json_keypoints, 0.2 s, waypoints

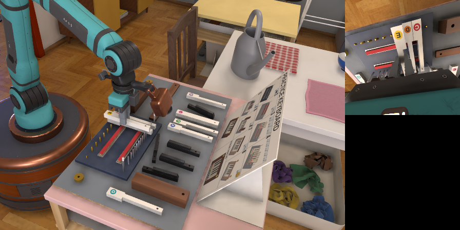R 714 -123 91, 0 0 -100, -13 99 0, 11. Camera 1152 -714 731, -32 70 -64, 88 47 8
{"arm": {"points": [713.8, -123.4, 211.0, 715.6, -138.7, 90.9, 711.7, -107.7, 91.0]}}

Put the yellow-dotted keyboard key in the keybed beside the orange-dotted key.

{"arm": {"points": [710.0, -125.3, 201.0, 711.3, -135.2, 81.0, 708.8, -115.3, 81.0]}}
